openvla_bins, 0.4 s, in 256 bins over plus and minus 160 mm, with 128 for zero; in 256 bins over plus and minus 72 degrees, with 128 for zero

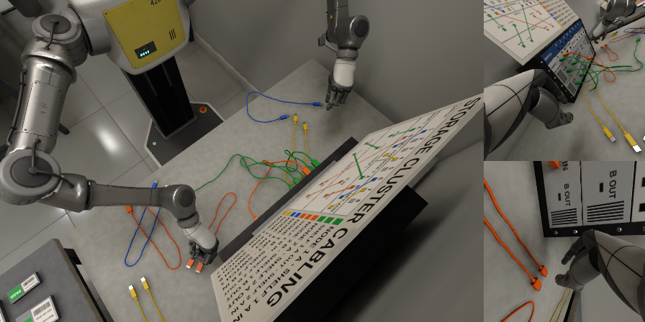R -134 315 812, -28 85 45, 91 38 -16, 14, tips 15 29 134, 17 72 136, 7 47 80, -11 44 71. L 305 -205 889, -7 59 81, 11 -80 59, 11, tips 15 -31 134, 16 -70 135, 7 -47 80, -11 -43 71. Base. Camera 941, -1 -38 -93

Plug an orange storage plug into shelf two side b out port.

128 140 162 128 126 123 24 128 130 128 128 127 128 127 129 129 128 128 128 128 128 128 128 128 128 29 128 128 128 128 128 128 128 128 128 128 128 128 128 128 128
